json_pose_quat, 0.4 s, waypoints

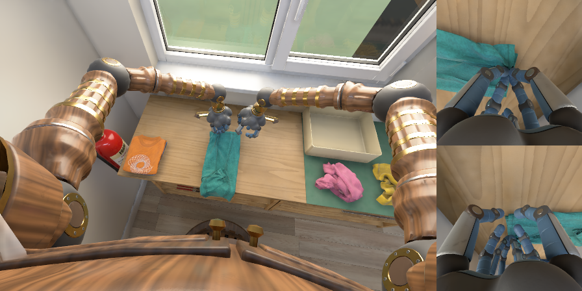R 687 -42 899, 4 21 -98, -70 70 12, 37, tips 0 -29 179, 28 0 179, 0 28 179, -29 0 179. L 686 87 873, 0 -7 -100, 51 86 -6, 0, tips 0 12 179, 13 -1 180, 1 -8 182, -9 1 180. Base. Camera 104 10 1789, 46 7 -88, 15 -99 0
{"right": {"position": [0.687, -0.042, 0.899], "rotation": [0.057, -0.377, 0.920, 0.089], "gripper": 0.037, "thumb": [0.000, -0.029, 0.179], "index": [0.028, 0.000, 0.179], "middle": [0.000, 0.028, 0.179], "ring": [-0.029, 0.000, 0.179]}, "left": {"position": [0.686, 0.087, 0.873], "rotation": [0.010, 0.263, 0.964, -0.034], "gripper": 0.000, "thumb": [0.000, 0.012, 0.179], "index": [0.013, -0.001, 0.180], "middle": [0.001, -0.008, 0.182], "ring": [-0.009, 0.001, 0.180]}, "base": [0.000, 0.000, 0.000]}

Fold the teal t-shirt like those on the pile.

{"left": {"position": [0.686, 0.086, 0.870], "gripper": 0.037, "thumb": [0.000, 0.029, 0.178], "index": [0.031, 0.001, 0.179], "middle": [0.000, -0.029, 0.179], "ring": [-0.033, 0.000, 0.180]}}
